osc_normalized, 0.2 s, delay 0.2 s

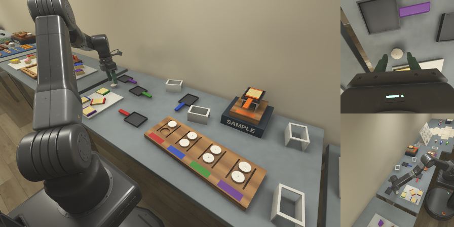R 543 477 48, 0 0 -100, -12 -99 0, 54. Base. Camera 26 -385 512, 60 50 -62, 60 -80 -5

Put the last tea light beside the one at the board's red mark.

[-0.003, 0.000, -0.070, 0.000, 0.000, 0.000, 0.02, 0.000, 0.000, 0.000]
